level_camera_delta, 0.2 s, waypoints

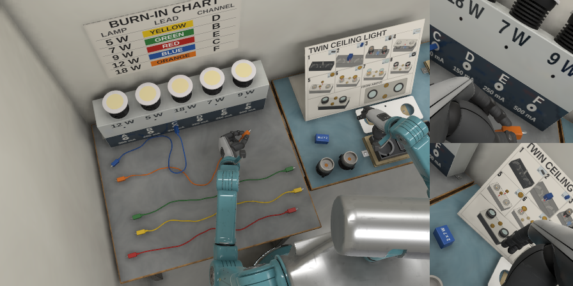R 489 1292 531, 2 100 -7, -27 8 96, 96, tips 15 -12 123, 21 106 124, 4 106 125. L 86 1364 548, 68 43 60, 73 -27 -63, 0, tips 15 -37 124, 18 -57 126, 7 -44 64. Base. Camera 1445, -1 93 36, 100 1 0

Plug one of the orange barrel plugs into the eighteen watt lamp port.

R500500500502500500500 L472489494496485491501t503488496i500514495m500499499 B500500500
